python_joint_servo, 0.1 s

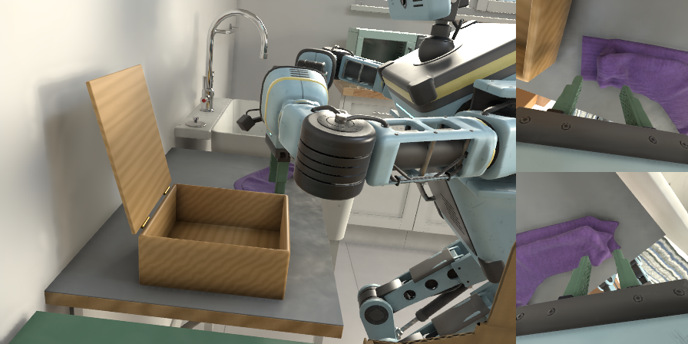R joints 131 53 -95 132 -87 85 -68, 397 -195 61, 4 5 -100, -54 -84 -7, 35. L joints 120 32 -81 115 -89 98 -84, 445 106 74, 0 0 -100, 24 -97 0, 56. Torso joints 317. Base. Camera 449 946 404, 4 -94 -35, -99 -8 9
right.servo_j([2.280, 0.933, -1.653, 2.312, -1.527, 1.475, -1.187])
right.gripper.move(0.035)
left.servo_j([2.094, 0.563, -1.412, 2.011, -1.560, 1.704, -1.458])
left.gripper.move(0.056)
torso.move(0.317)
base.move(0.000, 0.000, 0.000)

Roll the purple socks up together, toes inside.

right.servo_j([2.307, 0.975, -1.625, 2.311, -1.488, 1.487, -1.228])
left.servo_j([2.143, 0.550, -1.399, 1.968, -1.510, 1.727, -1.480])
